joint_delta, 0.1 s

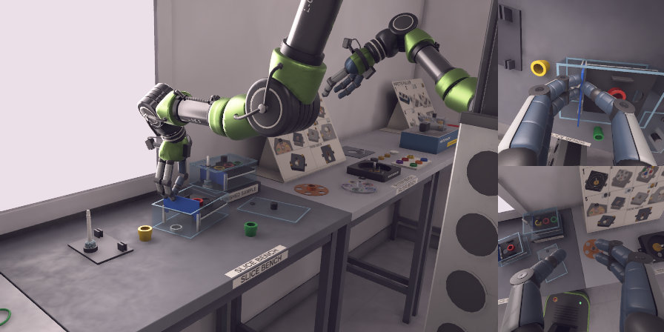R joints 7 -10 132 50 -92 73, 501 -159 331, 67 12 -74, 17 -99 0, 43, tips 0 -31 146, 12 29 147, -12 29 147. L joints 17 12 78 34 -81 97, 549 311 88, 0 10 -100, 47 -88 -9, 0, tips 0 8 145, 12 -7 146, -12 -6 146. Torso joints 758. Camera -434 728 478, 80 -53 -28, -54 -84 4

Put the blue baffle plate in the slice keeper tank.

R500500500500500500499t500500499i500500500m500500500 L500502486501510493500t500489495i500508497m500509496
